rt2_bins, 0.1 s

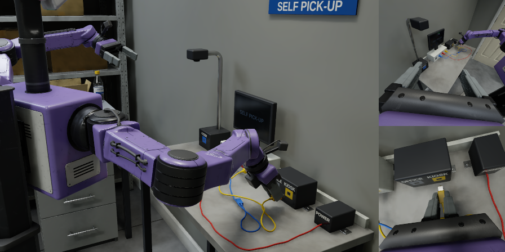R 420 -544 52, 49 -26 -83, -47 -88 0, 15. L 545 162 377, 10 -91 -39, -99 -6 -10, 94. Camera -506 -898 563, 78 55 -30, 58 -81 0

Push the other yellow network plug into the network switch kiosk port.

0 129 128 128 128 128 128 255 128 128 128 128 128 128 0
